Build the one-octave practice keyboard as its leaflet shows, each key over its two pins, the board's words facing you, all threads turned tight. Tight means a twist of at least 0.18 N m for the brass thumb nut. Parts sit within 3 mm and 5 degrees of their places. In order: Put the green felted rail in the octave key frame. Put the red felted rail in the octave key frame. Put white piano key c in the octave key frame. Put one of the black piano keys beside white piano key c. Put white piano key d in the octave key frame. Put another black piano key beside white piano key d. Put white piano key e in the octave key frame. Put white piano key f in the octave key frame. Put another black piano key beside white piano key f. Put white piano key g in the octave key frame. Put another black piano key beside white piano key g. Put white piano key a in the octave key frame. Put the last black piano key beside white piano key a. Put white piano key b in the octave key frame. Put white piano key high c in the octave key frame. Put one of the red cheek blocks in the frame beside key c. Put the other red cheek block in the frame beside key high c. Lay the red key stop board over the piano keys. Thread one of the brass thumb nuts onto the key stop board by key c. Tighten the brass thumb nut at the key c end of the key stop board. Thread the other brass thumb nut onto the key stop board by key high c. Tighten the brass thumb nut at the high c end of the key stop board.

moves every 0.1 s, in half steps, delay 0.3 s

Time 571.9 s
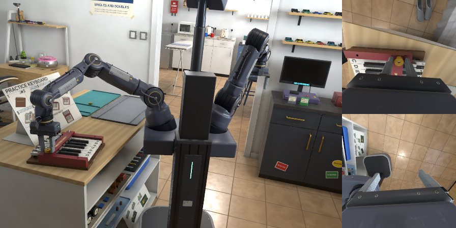C521 R638613680500600500600500505110e608535611 L381659527503600500401503512032e413578595

hold
hold
hold
L502500502500520500500
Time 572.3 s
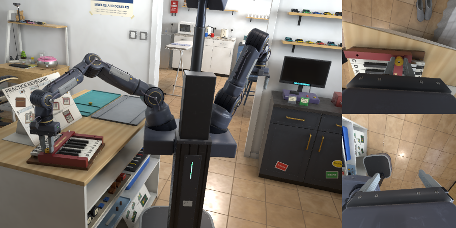C521 R638613680500600500600500505110e608535611 L381659527503600500401503512023e413578595

L502500502502554500500e502498500
L502500502502576500500
L502500502502582500500
L502500502502582500500
L502500502504584499500
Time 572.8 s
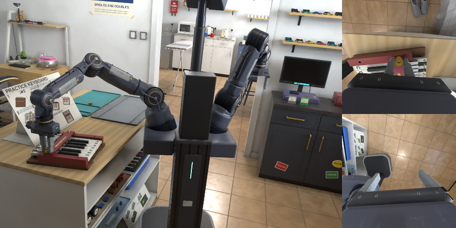C521 R638613680500600500600500505110e608535611 L381659527502600499411502545023e413577595

L504500499504584497500
L504500499502584498500
L504500499502576500500
L504500499502562500500
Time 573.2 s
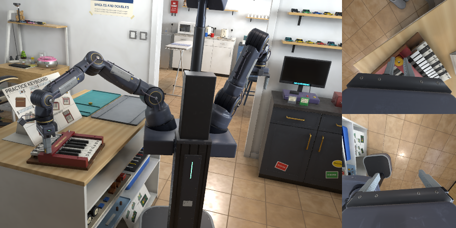C521 R638613680500600500600500505110e608535611 L381659527502600499454502589023e415574593

L504500499502550500500
L504500499502546500500
L504500499502544498500
L504500499502546498500
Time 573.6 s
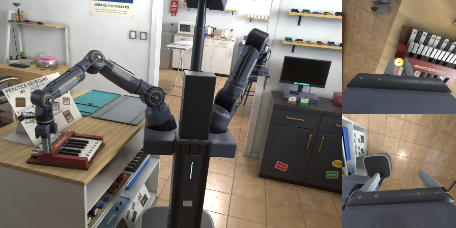C521 R638613680500600500600500505110e608535611 L381659528502600499501501600023e417572591

L504500499502548500500
L504500499502546500500
L504500499502540500500
L504500499502528500500
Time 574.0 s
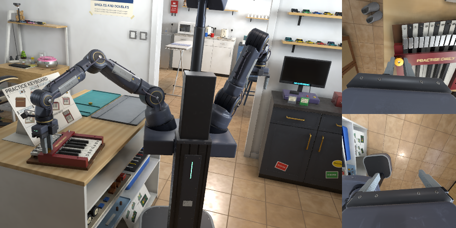C521 R638613680500600500600500505110e608535611 L381659528502600499534500594023e418571590

L502498500500488500500
hold
hold
hold
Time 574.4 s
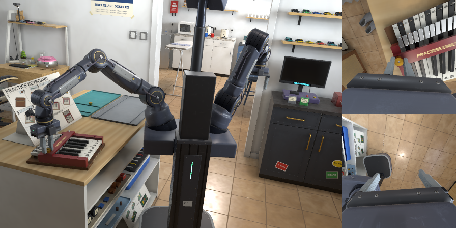C521 R638613680500600500600500505110e608535611 L381659528502600500548499588023e419571589

hold
L500498500500504500500
L500498500500510500500
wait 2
L500498500500504500510
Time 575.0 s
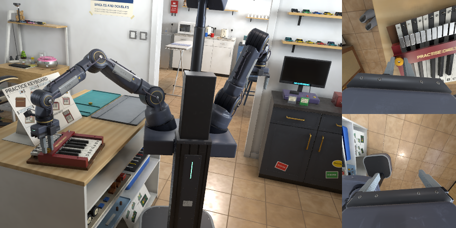C521 R638613680500600500600500505110e608535611 L381659528502600500545499589023e419571589

L500498500500504500509
hold
hold
hold
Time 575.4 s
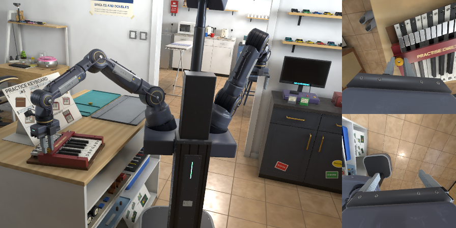C521 R638613680500600500600500505110e608535611 L381659528502600500547499588023e419571589

L502500502
L502500502
hold
hold
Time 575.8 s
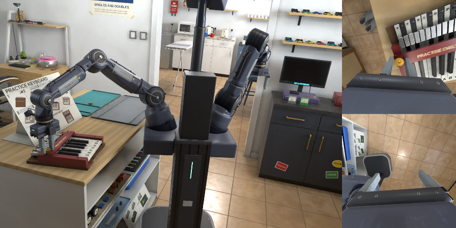C521 R638613680500600500600500505110e608535611 L381659527502600500548499588032e419571589

L502482500
L501466506500498500500
L505464536498490500500
L508474572498482500500
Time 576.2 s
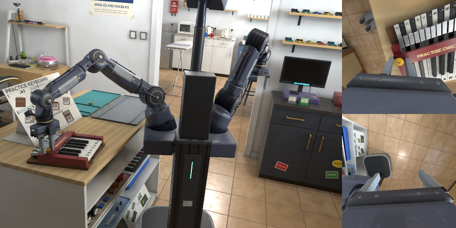C521 R638613680500600500600500505110e608535611 L381657528502600500548499588032e419570589

L512486599500478500500
L514494613500474500503
L514498619500472500500
L515498623500470500500
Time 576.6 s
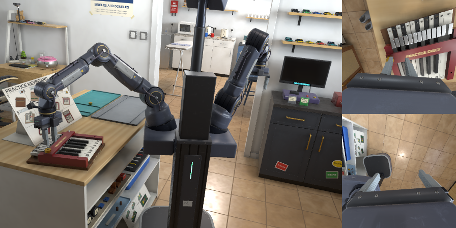C521 R638613680500600500600500505110e608535611 L382652541502600499538500592032e423561600

L513498621500472500500
L513500625500472500504
L511500622500472500500
L509500622500470500500
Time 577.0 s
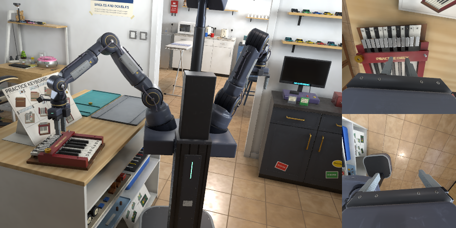C521 R638613680500600500600500505110e608535611 L385652567501600499518501598035e431551613

L509498622502470500500
L507498624502470500500
L505500622500472500500
L503500623500472500500
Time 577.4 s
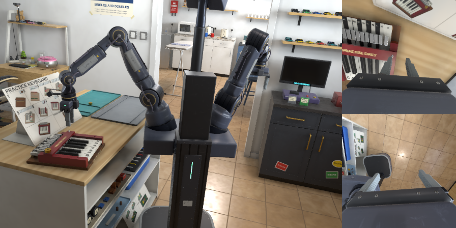C521 R638613680500600500600500505110e608535611 L386652594501600499496501600037e441544619

L500500619500470500500
L501500621500470500500
L499500623500472500500
L497498622502472502503
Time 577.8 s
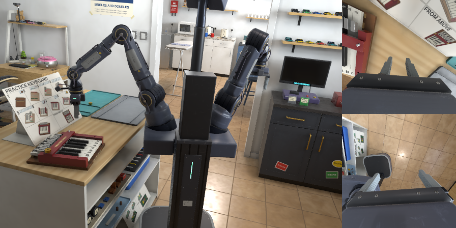C521 R639613680500600500600500505110e608535611 L387652624501600498473502596037e445542622

L495500622502472502500
L493500624500472500500
L491500622500472500500
L488500619502472502500
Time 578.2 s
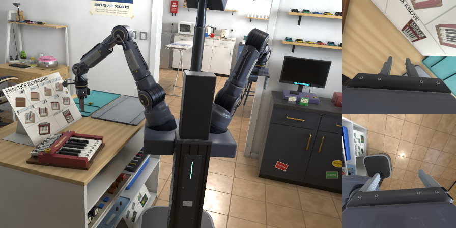C521 R639613680500600500600500505110e608535611 L386652647501600499456501590037e443544630

L486498621502472502500
L485498621500474500500
L484500619500474500500
L482500620500472502500
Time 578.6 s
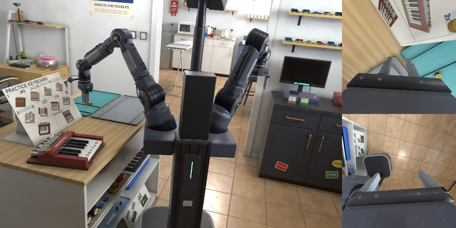C521 R638613680500600500600500505110e608535611 L382652677501600499436501577040e440550644

L483500622502472502500
L484500619502474502500
L487502609500476502500
L487506597500480502500
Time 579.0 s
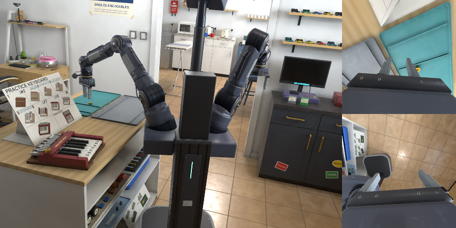C521 R638613680500600500600500505110e608535611 L378653703501600499422501562040e437562660

L490518572502484500500
L492530546502490500500
L495530521502494502500
L499524506
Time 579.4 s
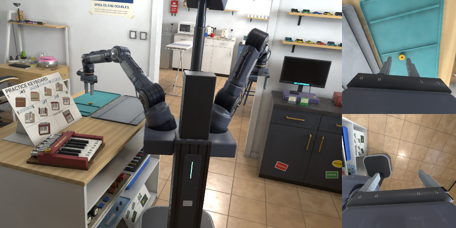C521 R638613680500600500600500505110e608535611 L376655721501600498414502551040e434580672

L500516498
L502512498
L500506498
hold
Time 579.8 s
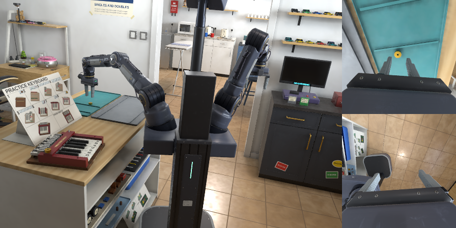C521 R638613680500600500600500505110e608535611 L375661724500600499413501549040e433585674

hold
L502498498
hold
hold
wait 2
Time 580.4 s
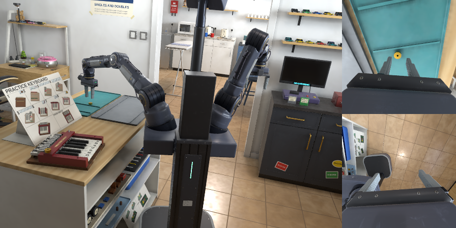C521 R638613680500600500600500505110e608535611 L375662724500600499413501549040e433585674

hold
hold
L501498496
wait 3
L504508497500502500500
L508520497502502500500
L508528499
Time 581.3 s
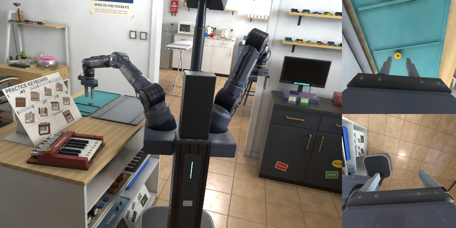C521 R638613680500600500600500505110e608535611 L375662724500600499413501549040e433585674

L506526499
L504526497
L502524498
L500520498
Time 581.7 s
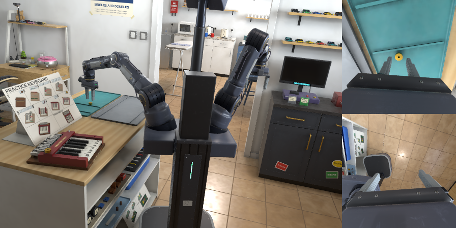C521 R638613680500600500600500505110e608535611 L376667724500600500413500550040e433586675

L500516498
hold
L502502500
hold
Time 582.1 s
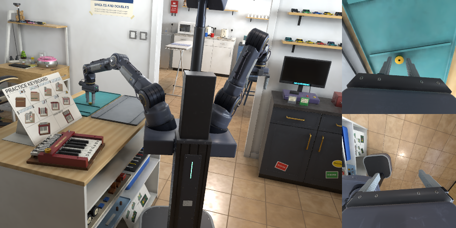C521 R638613680500600500600500505110e608535611 L376672723500600500413500550040e432588675

hold
L500498498500502500460
hold
hold
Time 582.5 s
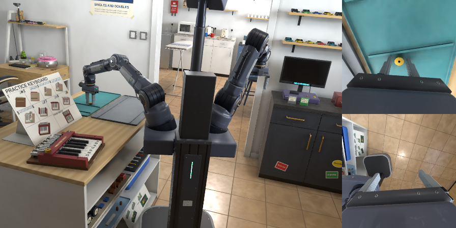C521 R638613680500600500600500505110e608535611 L376673724500600500413500550040e432588675

hold
hold
hold
hold
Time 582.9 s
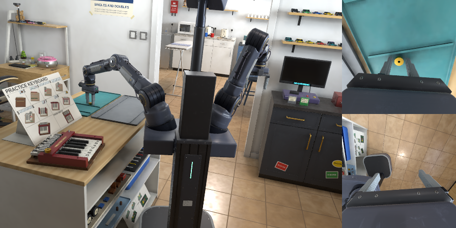C521 R638613680500600500600500505110e608535611 L376673724500600500414500551024e432588675

hold
L502480498
L502462498
L501440496
L503424490500498500500
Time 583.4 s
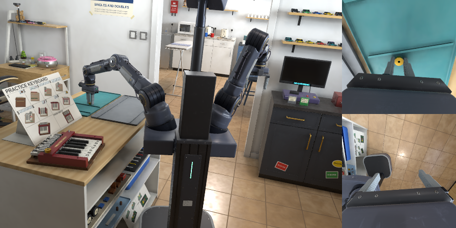C521 R638613680500600500600500505110e608535611 L376670724500600500414500551023e432588675

L507420465500490500500
L515430433500482500500
L521454406500476500500
L524478394500470498500
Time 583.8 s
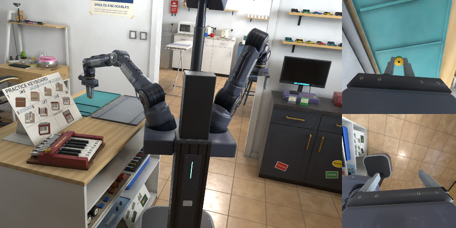C521 R638613680500600500600500505110e608535611 L377655718500600500411500546023e435578672

L525492388500468498500
L525496386498468500500
L524496384498468500500
L522496382500466498500
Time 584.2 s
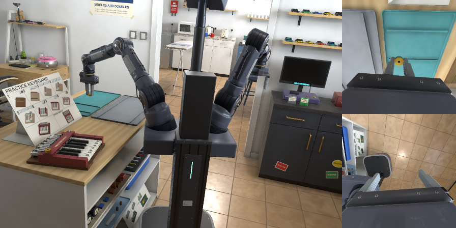C521 R638613680500600500600500505110e608535611 L382651699501600501404500528023e441559659

L520496380500466498500
L516498383498466500500
L514498381498466500500
L512496379500466500500
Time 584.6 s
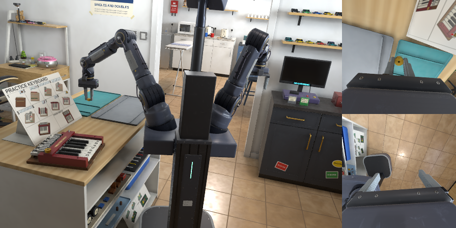C521 R639613680500600500600500505110e608535611 L387651674501600501400501504023e445548646

L508496382500466500500
L506498380500464498500
L502498381500464498500
L500496383498464500500
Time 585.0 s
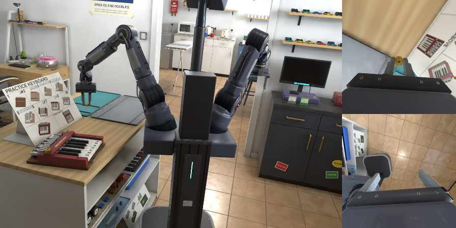C521 R639613680500600500600500505110e608535611 L389650648500600501402500478023e448542633

L498496381498464500500
L495498379500464500500
L491498380500464500500
L490498382498464500500
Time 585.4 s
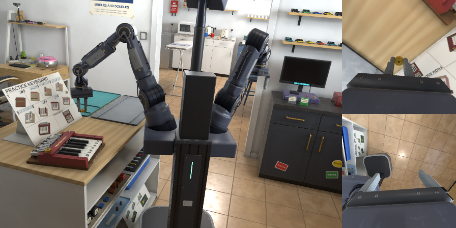C521 R639613680500600500600500505110e608535611 L389650619501600501414501449023e449541626

L489498392498466500500
L488498401500470500500
L491498419500474500500
L493498434500480500500
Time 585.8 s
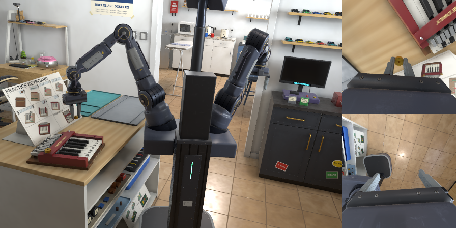C521 R639613680500600500600500505110e608535611 L388650595501600501430501429023e443544626

L496498454498486500500
L498498468498490500500
hold
L499498496
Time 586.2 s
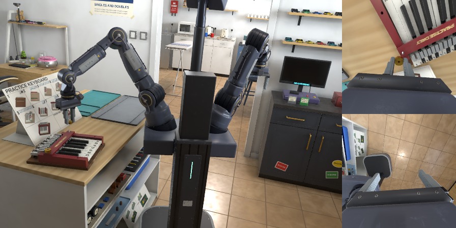C521 R638613680500600500600500505110e608535611 L386650582501600500441501420023e435549626

hold
hold
L502500500
hold
hold
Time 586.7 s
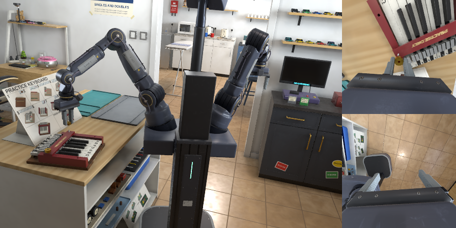C521 R638613680500600500600500505110e608535611 L386650581501600500441501419023e434549626

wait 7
L500502500
L502506500
L502510500500500498500
L502510500
L502510500
L502510500
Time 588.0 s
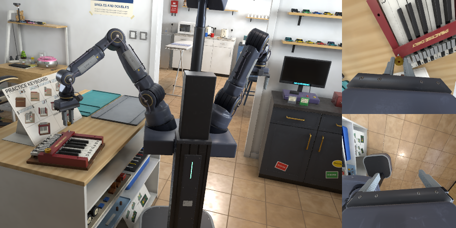C521 R639613680500600500600500505110e608535611 L386651581501600500441501419023e433550626

L502510500498498498500
L504510499
L502510500
L502510500500500498500
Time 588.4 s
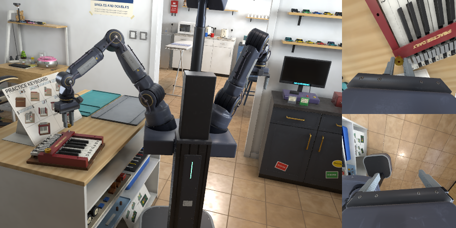C521 R638613680500600500600500505110e608535611 L386653581502600500442501419023e432552627

L502510500
L502510500
L502510500
L502498500
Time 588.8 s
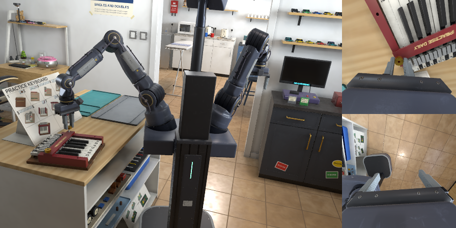C521 R638613680500600500600500505110e608535611 L387656581503600499442501418023e430553628

hold
hold
hold
hold
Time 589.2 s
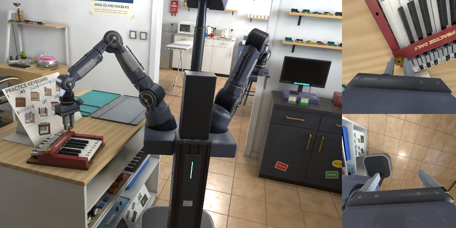C521 R639614680500600500600500505110e608535611 L387656581503600499442501418023e430553628

hold
L500500500
L498500500
hold
L500502500
hold
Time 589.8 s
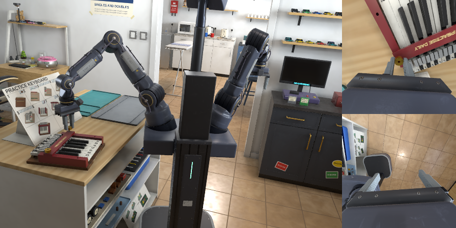C521 R639613680500600500600500505110e608535611 L387656581503600499442501418023e430553628

L502498500
L504498499
hold
L504500497
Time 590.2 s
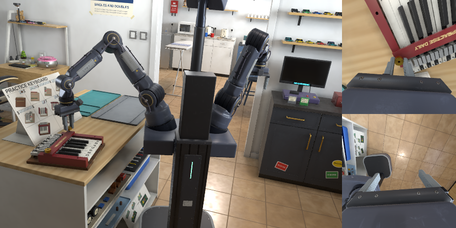C521 R638613680500600500600500505110e608535611 L386656581503600499442501418023e430553628

hold
L501500496
hold
L500498498
hold
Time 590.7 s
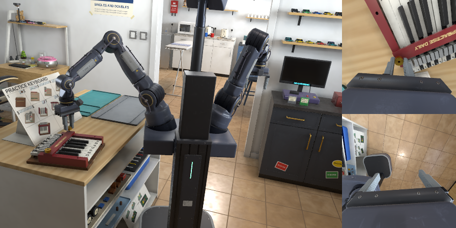C521 R638613680500600500600500505110e608535611 L386656581503600499442501418023e430553627

L500498500
L502500500
L502502500
L502506500
L502508500
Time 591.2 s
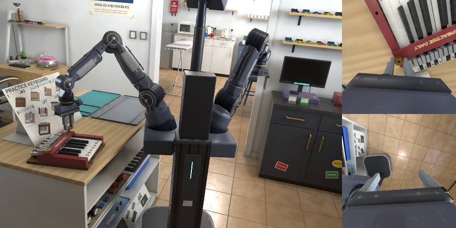C521 R638613680500600500600500505110e608535611 L386656581503600499442501418023e430553628

L502510498
L502510498
L502498500
hold
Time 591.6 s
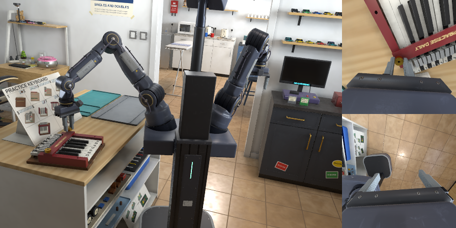C521 R638613680500600500600500505110e608535611 L386658581503600499442501418023e429554628

hold
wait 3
L502498498
L502498498500500500510
L502498498500500500509
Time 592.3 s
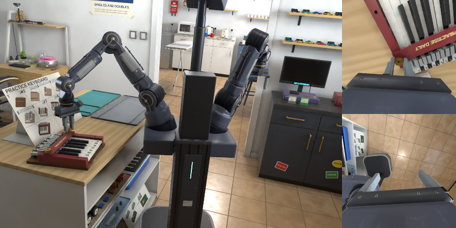C521 R638613680500600500600500505110e608535611 L386658581503600499442501418023e429554628

hold
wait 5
L500500502501500504500
L498500502503500506500
L498500500
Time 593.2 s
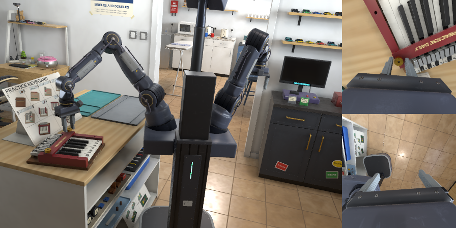C521 R638613680500600500600500505110e608535611 L386658581503600499442501418032e429554628

L498500500500500502500
hold
hold
L502498498500500500468
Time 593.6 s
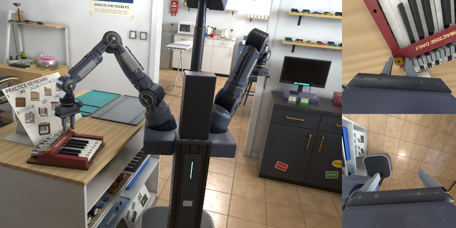C521 R638613680500600500600500505110e608535611 L386658581501600500442500418032e430553627

hold
hold
hold
hold
L500500500
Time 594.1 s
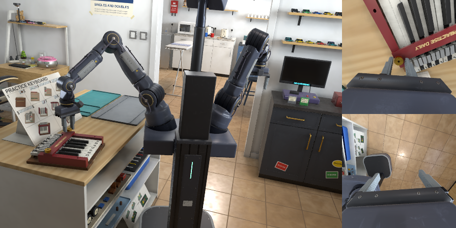C521 R638613680500600500600500505110e608535611 L386658581500600500442500418026e430553627

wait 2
L500500500500520500500
L500500500500556502500
L500502500500582502500
L500502498500592500500
